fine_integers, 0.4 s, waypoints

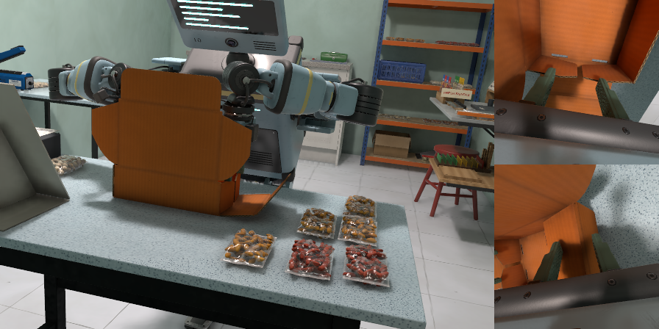R 606 -120 83, 50 34 -80, 1 -92 -38, 46. L 595 131 83, 0 0 -100, -100 9 0, 62. Base. Camera 1594 421 382, -93 -24 -26, -27 96 8
60616,-11976,8304,-26615,1260,-7159,4552,59504,13092,8347,21184,-23150,13,6195,0,0,0

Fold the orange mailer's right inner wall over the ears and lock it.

60700,-11549,4891,-30225,-155,-8063,2504,59434,13085,7356,21057,-23088,-239,6163,-3,0,-1
